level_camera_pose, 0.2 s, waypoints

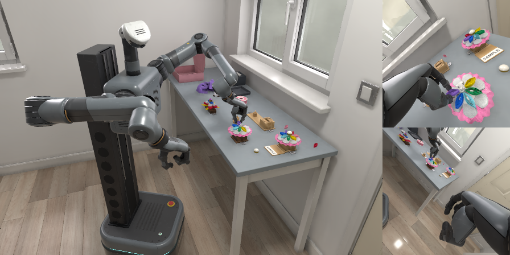R -60 554 721, -1 100 0, 86 1 51, 8, tips 17 29 108, 25 63 109, 6 44 75, -13 40 67. L 238 664 1245, 0 100 0, -93 0 -36, 2, tips 16 -33 124, 24 -58 125, 6 -45 63, -13 -42 57. Base. Camera 757, -1 49 87, 100 1 0
R485639430499600500586501551008t500500500i500500500m500500500r500500500 L559666561500600500407500464002t500500500i500500500m500500500r500500500 B500500500

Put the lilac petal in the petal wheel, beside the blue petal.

Rr500500499 L560666561500600500407500463000t502492498i499509497r500501501
